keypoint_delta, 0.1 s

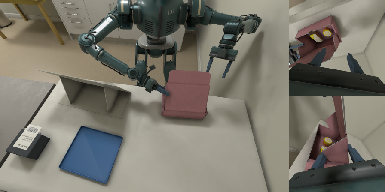R 116 614 429, 88 29 -38, -10 -67 -73, 65. L 350 513 471, -22 78 -58, 79 -22 -58, 68. Base. Camera 738, -1 83 55, 100 1 0

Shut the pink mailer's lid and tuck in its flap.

R500500500499497496500503504 L481462463476520519530531563 B500500500
